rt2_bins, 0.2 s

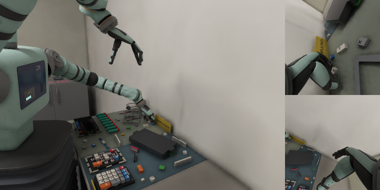R 405 5 1225, 0 0 -100, 100 0 0, 81, tips 13 -10 103, 18 89 104, 3 90 105. L 567 374 804, 22 22 -95, -70 71 0, 14, tips 14 -21 91, 14 -59 91, 5 -37 63. Base. Camera 391 -612 1297, 12 95 -30, 99 -12 2

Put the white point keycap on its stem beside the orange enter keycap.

0 128 128 128 128 128 128 0 128 128 128 128 128 128 128 128 128 129 127 127 129 129 151 228 128 124 127 128 131 128 128 128 128 128 128 128
